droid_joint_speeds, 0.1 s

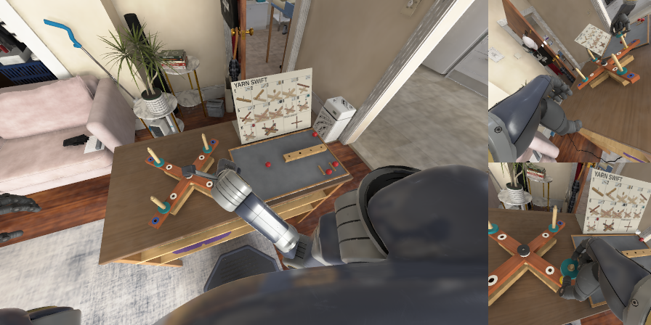R joints -60 7 16 123 -31 -96 69, 390 -19 161, 19 33 -92, 86 -50 -1, 21, tips 16 22 106, 17 71 108, 6 44 66, -10 41 59, -22 41 53. L joints 97 64 -63 73 117 -94 -75, 382 472 244, 26 -31 -91, -58 70 -41, 56, tips 15 -11 125, 21 -82 126, 4 -82 125, -13 -83 122, -27 -84 109. Torso joints 672. Base. Head -19 56. Camera 99 -21 670, 53 -18 -83, -32 -95 0

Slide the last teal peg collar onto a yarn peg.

[0.00, -0.07, 0.00, -0.02, 0.02, 0.07, 0.06, 0.94, 0.000, 0.000, 0.000, 0.000, 0.000, 0.000, 0.000, 0.000, 0.000, 0.000, 0.000, 0.000, 0.000, 0.000, 0.000, 0.00, 0.00, 0.00, 0.00, 0.00, 0.00, 0.00, 0.41, 0.000, 0.000, 0.000, 0.000, 0.000, 0.000, 0.000, 0.000, 0.000, 0.000, 0.000, 0.000, 0.000, 0.000, 0.000, 0.000, 0.000, 0.000, 0.00, 0.00, 0.00]
